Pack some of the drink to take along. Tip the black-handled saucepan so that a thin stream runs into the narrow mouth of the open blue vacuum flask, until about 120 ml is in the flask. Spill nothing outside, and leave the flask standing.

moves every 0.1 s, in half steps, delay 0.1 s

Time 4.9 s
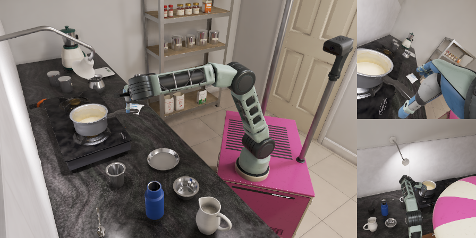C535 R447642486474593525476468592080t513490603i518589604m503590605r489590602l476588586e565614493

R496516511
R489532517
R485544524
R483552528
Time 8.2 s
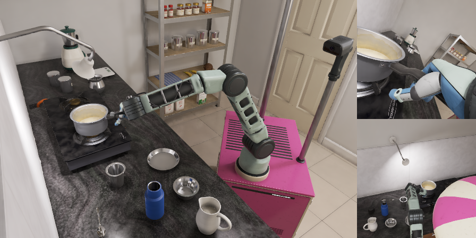C535 R439670497474593525476468592004t542509602i517529592m504523569r493519572l484526580e558617495

Rt494540483i499498494m500503495r500501494l502499496
Rt491536477i499498494m500503495r500501494l502499495
Rt489531472i499498494m500503495r499502494l502499495
Rt490527469i499496492m500503495r499502495l502499495
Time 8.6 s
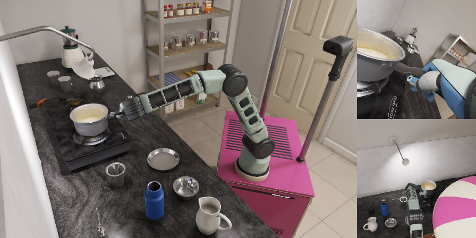C535 R439670497474593526476468592000t533553593i516528586m504527562r493521564l485524575e558617495

Rt491524468i499493490m501503496r499503495l502500495
Rt492522468m501503495r500503495l502500495
Rt492520471m501503496r500503496l502500495
Rt492518473m500503495r500503496l502500495
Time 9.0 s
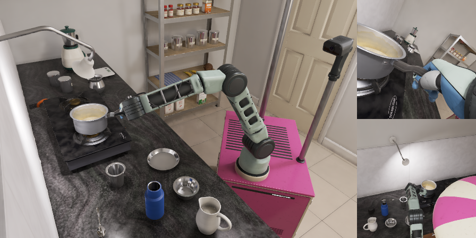C535 R439670497475594525476469592000t527565581i517532586m505529559r493524557l485523568e558617495

hold
Rt506501495m499504496r499504496l500500495
R502492501t511499496m498504496l499501495
R502490501t514497497r499504497
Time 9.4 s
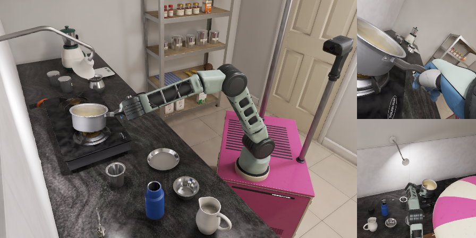C535 R439670497476594525476469592000t527566581i517531585m505531557r493527553l486523563e557617495

Rt511499494m499503495r499504496l500501496
Rt506502493i499497495m500503494l500501495
Rt498506492i500498495m501502493r499503495l500501495
hold
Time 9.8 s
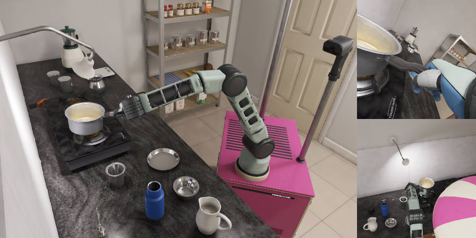C535 R438670497476594525476469592000t539562578i515522577m503532556r492530552l484524558e557617495

R503492503t493504497i500499496m502503497r500503496l500502496
R504486501t493503499i500498496m502504497r500503495l500503496
R502476501t493503498i499498495r501503495
R502466501501498503500t494503497i499498495r501503494l500503496
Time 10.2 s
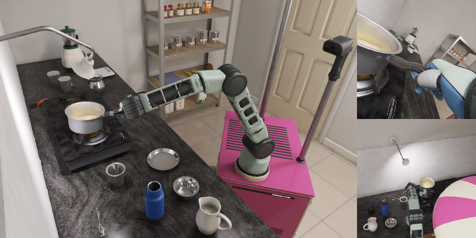C535 R439669497476594526476469592000t533565576i515522572m505533556r492530551l483526552e558617495

R504458501t496503496m501503495r501503493l499503496
R504458500t498503495m500503494
R504466501500500506500t501503495m499501497r499502497l499503497
R504476501t501503494m498502496r499503496l499503497
